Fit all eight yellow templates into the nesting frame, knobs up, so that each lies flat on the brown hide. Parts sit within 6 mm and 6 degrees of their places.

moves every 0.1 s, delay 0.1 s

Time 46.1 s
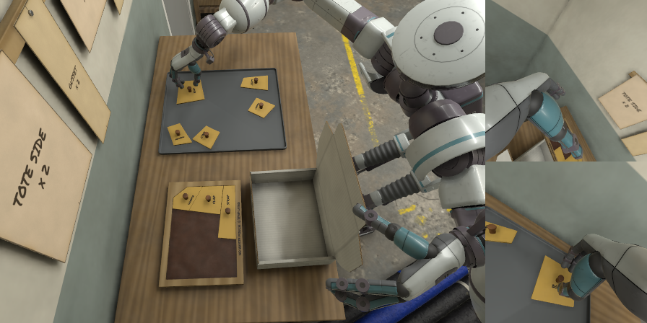C561 R441729470500600500400500501036t521530653i534586655m509586654e552672548 L546637279417532545542485589119t521513652i530370654m506370654e655709237

hold
hold
R500506500t500502500i500497500m500498500
R500513499t500505500i500494500m500495500
R501516499t500505500
R500513500t500505500i500494500m500495500
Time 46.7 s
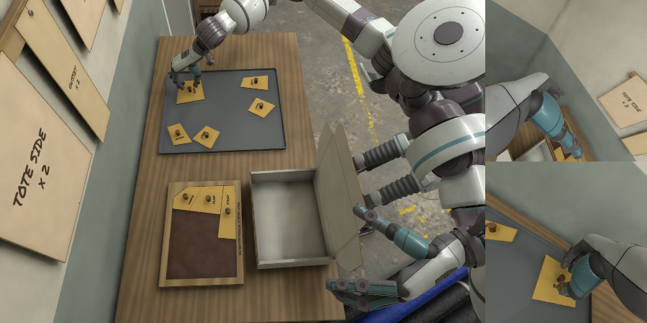C561 R441732469500600500400500501029t522533653i534582655m509582654e552673548 L546637279417533545542485589119t521513652i530370654m506370654e655709237

R500509500t500504500i500494500m500495500
R500506500t500504500i500494500m500495500
R500503500t500504500i499494500m500495500
R500502500t500504500i499494500m500495500
Rt500504500i500494500m500495500
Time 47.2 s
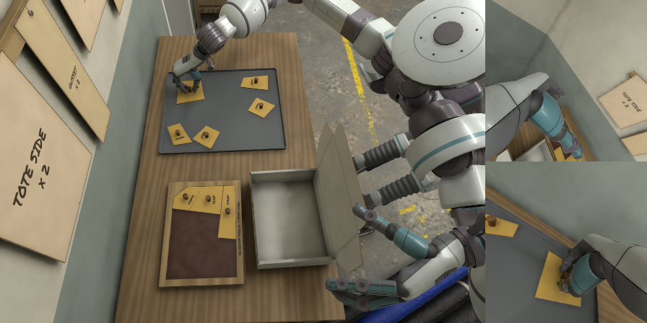C561 R441736469500600500400500501014t522539653i534573655m509575655e551675549 L546637279417533545542485589119t521513652i530370654m506370654e655709237

Rt500504500i500493500m500495500
Rt499500500i500496499m500495500
Ri500499499m500495500
Rt500503499i500496499m500499499
R500499500t501506499
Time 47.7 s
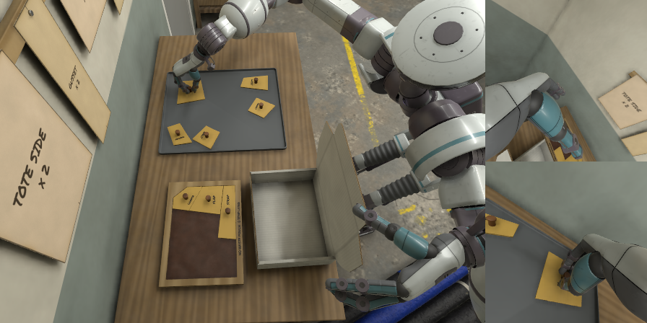C561 R441736469500600500400500501007t521540653i534567655m509568655e551675549 L546637279417533545542485589119t521513652i530370654m506370654e655709237

R500494500i499496499
R500488500e502493500
R500477500m500498499e503490501
R501469500e502490500
R500469500e501490499
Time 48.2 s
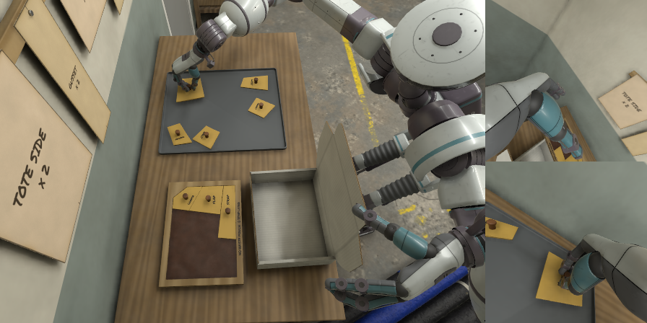C561 R441729469500600500400500501005t521542653i534566655m509569654e552671549 L546637279417533545542485589119t521513652i530370654m506370654e655708236

R500477500
R500488500
hold
hold
hold
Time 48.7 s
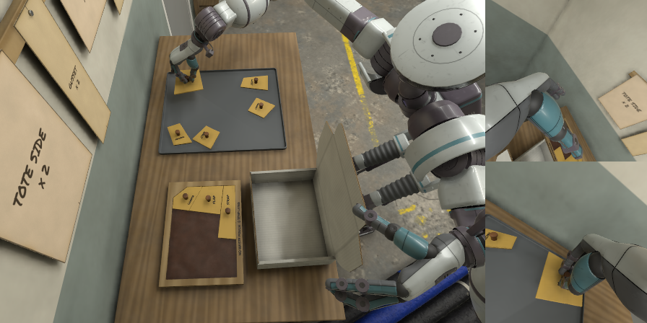C561 R442721469500600500400500501005t521542653i534566655m509569654e552669548 L546637279417533545542485589119t521513652i530370654m506370654e655708236

hold
R503500486
R506500471
R509499456500501500500e483493483
R510499448e479488477
R511498443500502500500e477488474
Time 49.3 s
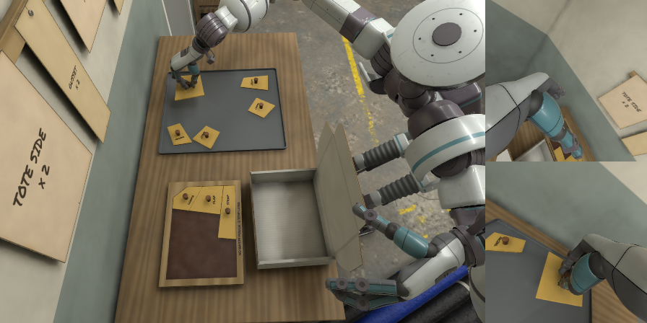C561 R444721456500600500400500502005t521542653i534566655m509569654e546667542 L546637280417533545542485589119t521513652i530370654m506370654e655708236

R512499443e475490470
R512500443499502500500e475491468
R512499443499502500500e475490465
R512499443e475490462
R512499443500502499500e476491461
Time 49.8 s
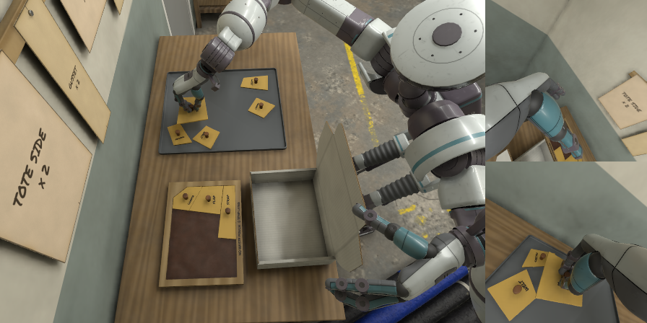C561 R451721424500600499400500505005t521542653i534566655m509569654e533661524 L546637280417533545542485589119t521513652i530370654m506370654e655708236

R512499443e476492457
R512499443500502500500e478493457
R512499444499502500500e480493456
R512499444499502500500e482493455
R512499444500502500500e483494452
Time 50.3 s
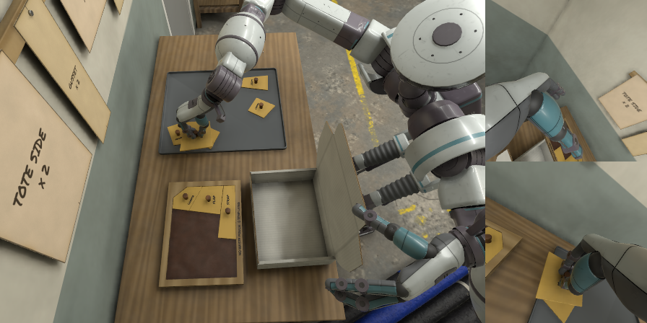C561 R456720397501600498400501509005t521542653i534566655m509569654e522657501 L546637279417533545542485589119t521513652i530370654m506370654e655708236

R512499443500502500500e485494451
R512498443e487494448
R512499443499502500500e489497449
R512500444e491498447
R512499444500502501500e494496445
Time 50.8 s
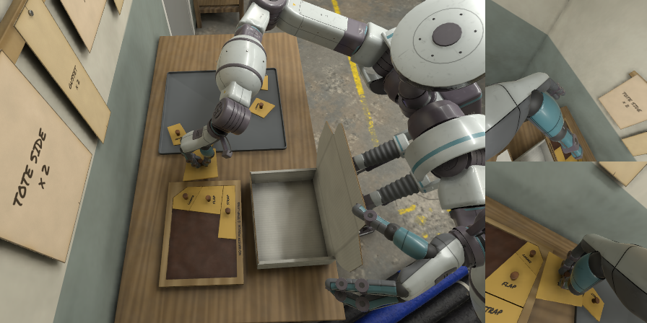C561 R462720367501600498401501513005t521542653i534566655m509569654e515655474 L546637279417533545542485589119t521513652i530370654m506370654e655708236

R512499444500502501500e496499446
R512498443499502500500e498501444
R512499444e501500444
R512499444499502500500e504500444
R512499444e506503445
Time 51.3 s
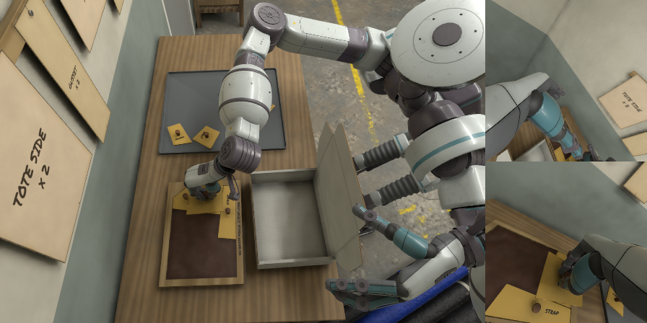C561 R469719334501600498401501516005t521542653i534566655m509569654e515655445 L546637279417533545542485589119t521513652i530370654m506370654e655708236

R513500443500502501500e509505442
R512501444500502501500
R512503444499502500500e510522444
R511511448e508540449
R509519455
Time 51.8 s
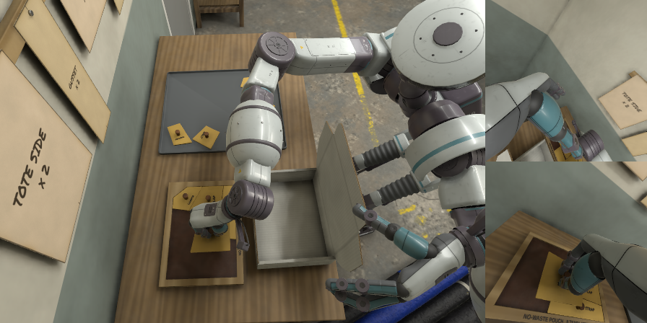C561 R475719308501600497402501520005t521542653i534566655m509569654e520664415 L546637279417533545542485589119t521513652i530370654m506370654e655708236

R505526473
R502524490
R500516500
hold
R499500501
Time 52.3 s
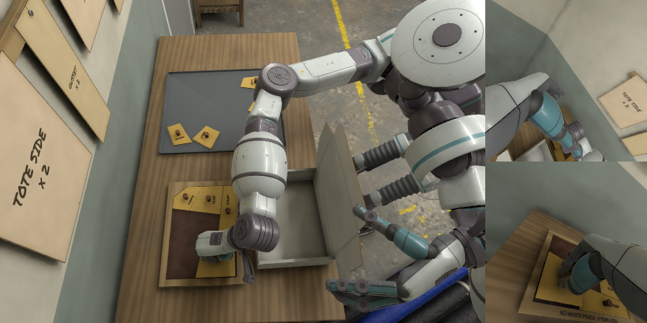C561 R477730298500600497402501520005t521542653i534566655m509569654e522672408 L546637280417533545542485589119t521513652i530370654m506370654e655708236

hold
R500500500500501500500
R500500500
hold
hold
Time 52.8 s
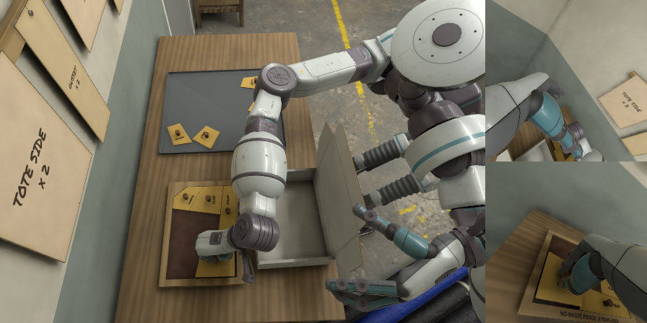C561 R477730298500600497402501520005t521542653i534566655m509569654e522673408 L546637279417533545542485589119t521513652i530370654m506370654e655708236

hold
R501499501499500499500
R501501501
R500503501
R500505499
R500505499
